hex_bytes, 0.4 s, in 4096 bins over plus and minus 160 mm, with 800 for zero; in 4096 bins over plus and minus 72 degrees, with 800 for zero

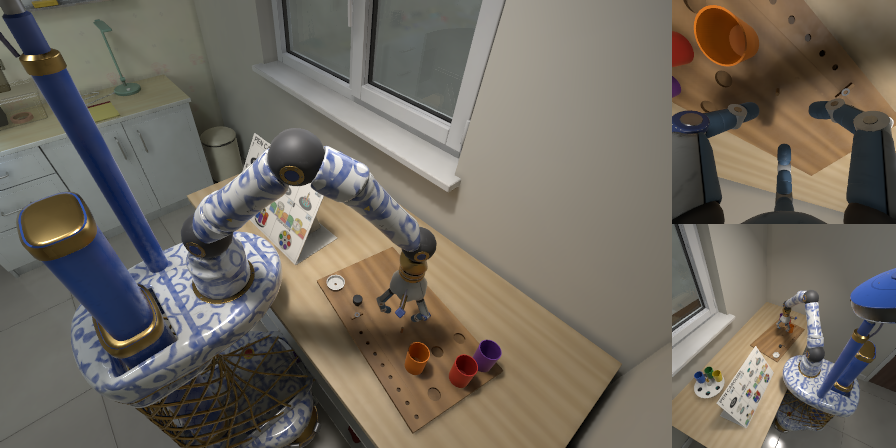R 178 804 501, 0 100 1, -63 0 78, 63, tips 0 -39 141, 34 19 141, -34 20 142. Base. Camera 1675, 0 70 71, 100 0 0

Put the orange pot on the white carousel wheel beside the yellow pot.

9973F88937FF8058DB8F0800800800800800800800800800800800800
